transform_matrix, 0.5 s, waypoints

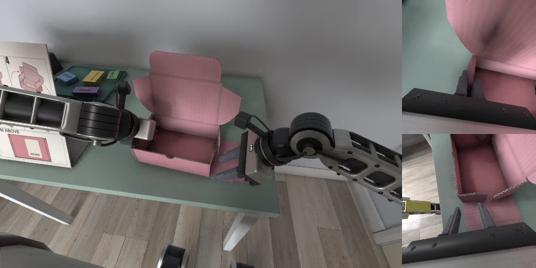R 345 8 39, 2 63 -78, 100 -1 2, 39. L 427 237 36, 62 -1 -78, -3 -100 -1, 9. Base. Head 12 50. Camera 115 16 432, 63 13 -77, 21 -98 0
right matrix: -0.003 1.000 0.021 0.345 0.778 -0.011 0.628 0.008 0.628 0.018 -0.778 0.039; gripper: 0.039
left matrix: 0.784 -0.027 0.620 0.427 -0.024 -1.000 -0.012 0.237 0.620 -0.005 -0.785 0.036; gripper: 0.009
base: 0.000 0.000 0.000
head: 0.209 0.873

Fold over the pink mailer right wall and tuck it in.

right matrix: -0.476 0.879 -0.016 0.418 0.756 0.419 0.502 -0.037 0.449 0.227 -0.864 0.062
left matrix: 0.785 -0.025 0.619 0.427 -0.024 -1.000 -0.010 0.238 0.619 -0.007 -0.785 0.036; gripper: 0.000
head: 0.211 0.872
